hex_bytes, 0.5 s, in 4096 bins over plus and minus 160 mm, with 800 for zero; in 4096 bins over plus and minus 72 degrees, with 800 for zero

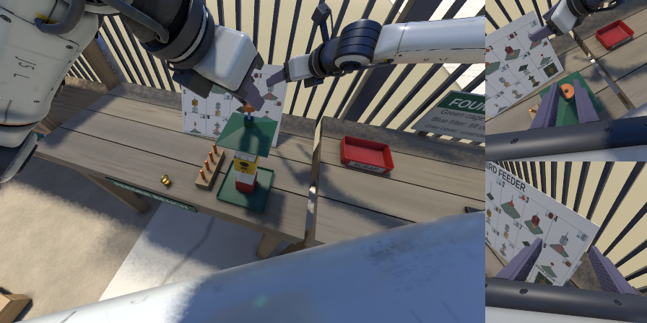R 132 279 534, -28 62 74, 94 0 35, 88. L 15 192 291, 42 76 50, 76 0 -65, 27. Base. Head -12 54. Camera 542, 0 81 59, 100 0 0

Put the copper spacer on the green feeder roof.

8008008008008008004F57A27FD86D800800800FFB800800800800800
